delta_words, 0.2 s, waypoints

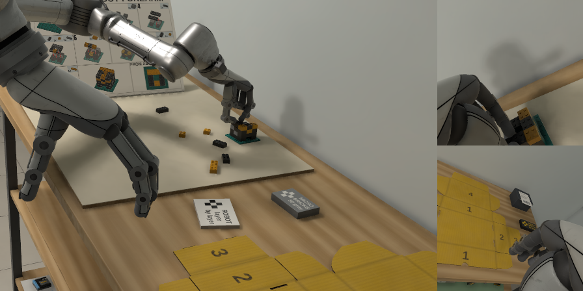R -117 318 599, 0 100 0, 100 0 -2, 104, tips 9 -10 133, 25 112 135, 7 113 135, -11 113 131. L 89 545 1448, 9 99 -7, -79 3 -61, 2, tips 17 -37 123, 19 -63 124, 7 -49 68, -11 -47 60. Base. Camera 598, 3 39 92, 100 -8 0

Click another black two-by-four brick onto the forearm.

R right 0 L down 5 close 2t501476489i504522486m500501501r500501501
